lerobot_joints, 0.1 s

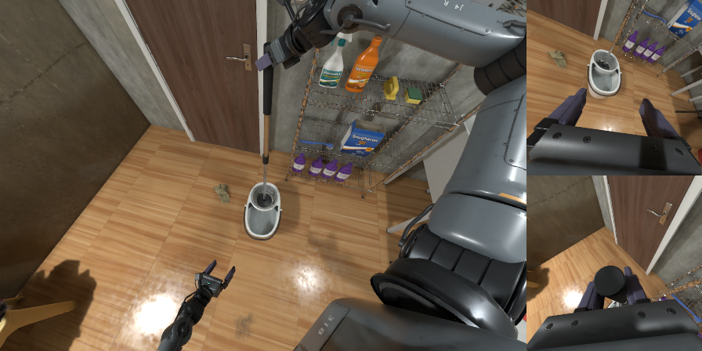R joints -34 116 45 99 -49 1 -61, 634 -423 1306, 76 7 -65, 10 -100 0, 36. L joints 17 37 -76 75 -8 11 -138, 355 78 673, 30 -75 -58, -81 -52 25, 94. Torso joints 490. Base. Camera 210 -43 1606, 37 -32 -87, -66 -75 0
{"right_j1.pos": -33.6, "right_j2.pos": 115.9, "right_j3.pos": 44.6, "right_j4.pos": 98.9, "right_j5.pos": -48.7, "right_j6.pos": 1.0, "right_j7.pos": -61.3, "right_grip.pos": 38, "left_j1.pos": 17.2, "left_j2.pos": 36.9, "left_j3.pos": -75.7, "left_j4.pos": 74.8, "left_j5.pos": -7.6, "left_j6.pos": 11.4, "left_j7.pos": -137.5, "left_grip.pos": 100, "t1.pos": 489.8, "forward.pos": 0.0, "left.pos": 0.0, "turn_left.pos": 0.0}

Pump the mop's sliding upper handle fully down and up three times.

{"right_j1.pos": -33.7, "right_j2.pos": 115.9, "right_j3.pos": 44.5, "right_j4.pos": 99.0, "right_j5.pos": -48.7, "right_j6.pos": 0.9, "right_j7.pos": -61.3, "right_grip.pos": 0, "left_j1.pos": 17.2, "left_j2.pos": 36.9, "left_j3.pos": -75.7, "left_j4.pos": 74.9, "left_j5.pos": -7.6, "left_j6.pos": 11.4, "left_j7.pos": -137.5, "left_grip.pos": 100, "t1.pos": 489.7, "forward.pos": 0.0, "left.pos": 0.0, "turn_left.pos": 0.0}
